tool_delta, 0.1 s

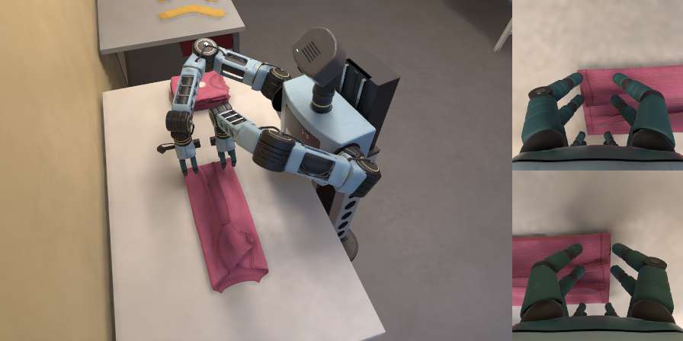R -248 1010 823, 0 100 -1, -27 1 96, 39, tips 19 -28 131, 19 28 131, -19 28 131, -19 -28 131. L -113 1009 854, 1 100 -1, 26 -1 -96, 40, tips 19 28 131, 19 -28 131, -19 -28 131, -19 28 131. Base. Camera 1057, 0 78 62, 100 0 0

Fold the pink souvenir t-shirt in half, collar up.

R499499501500500498501t500501500i500500500m500500500r500500500 L498491502500499497501t500500500i500500500m500500500r500500500 B500500500
